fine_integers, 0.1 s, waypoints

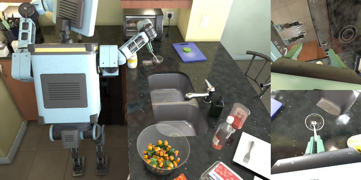R 453 -556 992, -51 -34 -79, -72 67 18, 8. L 400 -42 1199, 0 -1 -100, 88 -47 1, 90. Camera -1004 -331 1865, 75 -6 -66, -5 -100 2
45291,-55598,99249,10602,-22445,1302,841,39983,-4220,119922,26808,16187,-107,9030

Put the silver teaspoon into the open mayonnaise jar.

45253,-55596,102069,10606,-22448,1306,46,39974,-4272,119920,26809,16186,-107,9030
